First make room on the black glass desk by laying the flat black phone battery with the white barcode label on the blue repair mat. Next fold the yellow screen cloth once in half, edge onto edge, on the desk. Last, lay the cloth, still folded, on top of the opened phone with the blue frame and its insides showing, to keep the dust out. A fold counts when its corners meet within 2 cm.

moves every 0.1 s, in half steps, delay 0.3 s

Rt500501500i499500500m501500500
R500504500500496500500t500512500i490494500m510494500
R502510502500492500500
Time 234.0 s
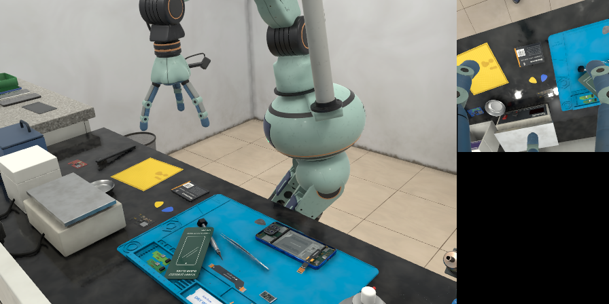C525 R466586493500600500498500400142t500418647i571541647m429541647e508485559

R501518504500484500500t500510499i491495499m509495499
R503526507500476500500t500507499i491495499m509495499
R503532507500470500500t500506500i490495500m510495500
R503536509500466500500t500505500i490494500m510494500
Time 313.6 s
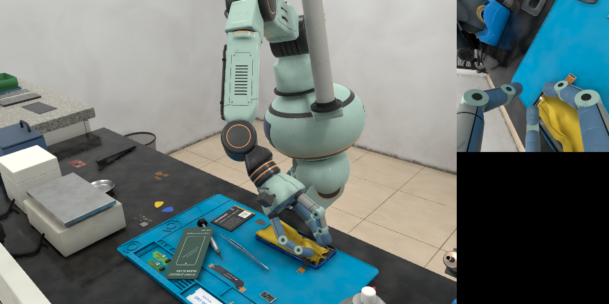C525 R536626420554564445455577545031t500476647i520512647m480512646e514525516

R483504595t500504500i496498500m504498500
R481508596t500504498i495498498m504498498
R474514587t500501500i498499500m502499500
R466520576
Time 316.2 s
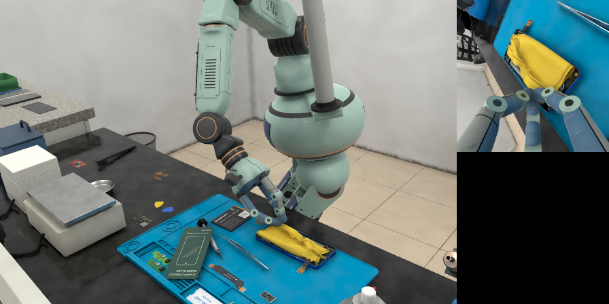C525 R521631449554564446455576546000t500494647i506504647m494504647e501517527

R500506500
R500508500
R500508500i487492492
R500498500
hold
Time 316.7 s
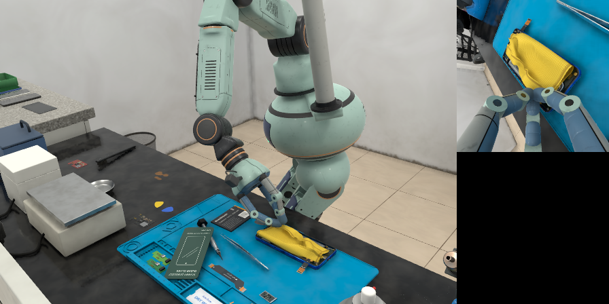C525 R521632449554564446455577546000t500494648i506503647m494504647e501518527

hold
hold
hold
hold
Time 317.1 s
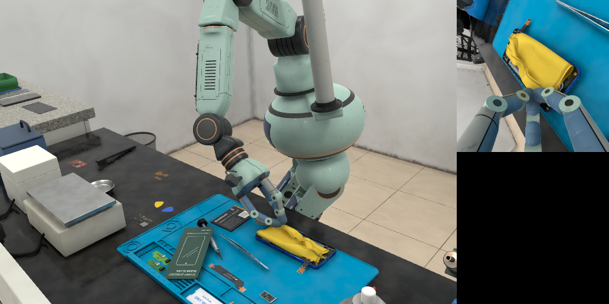C525 R521632449554564446455576546000t500494648i506504647m494504647e501518527

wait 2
R500494500
R500488498
R500478500
R500468502
R501450506
R502436512t500511494
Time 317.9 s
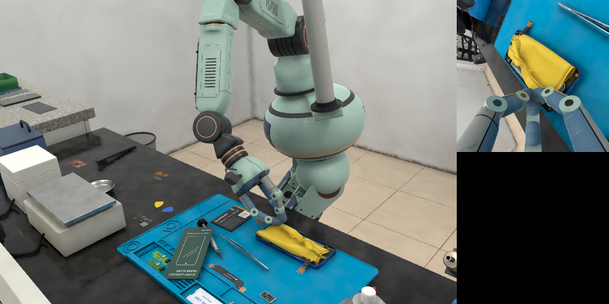C525 R521629448554564446455576546000t500494648i506504647m494504647e501516528

R504434525t500502496i495497495m504497495
R505440535t500488499i509505499m491505499
R503454533t500476501i518510500m483510500
R503470523t500481500i518511501m483511501
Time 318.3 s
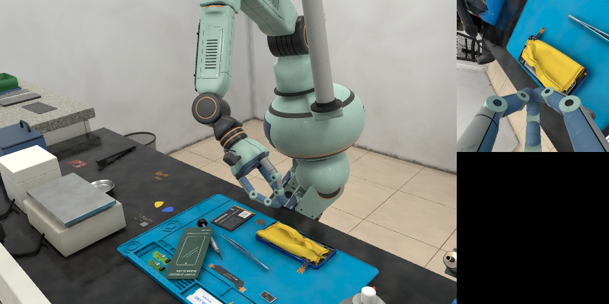C525 R521619451554564446455576546000t500494647i506504647m494504647e503509532

R500486510t500488500i513507501
Rm495503500
R500500500t500499500i502500500
hold
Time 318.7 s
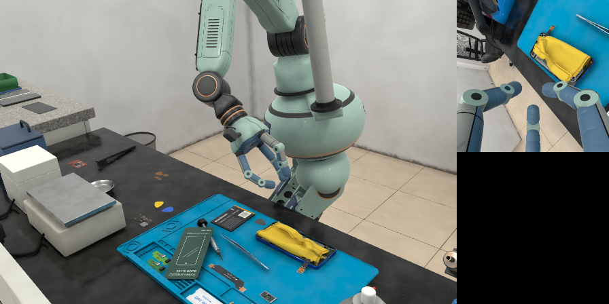C525 R522610457554564446455576546035t500474647i521513647m479513646e505500539

hold
hold
hold
hold
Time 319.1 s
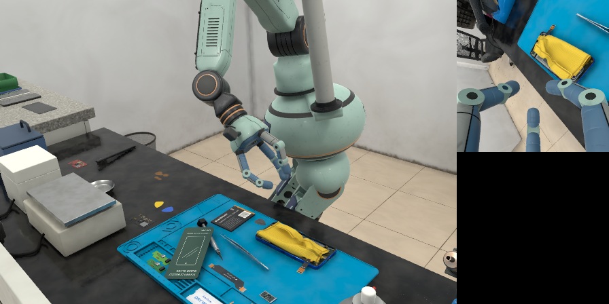C525 R522610457554564446455576546040t500472647i525514647m476514646e505499540

hold
hold
hold
hold
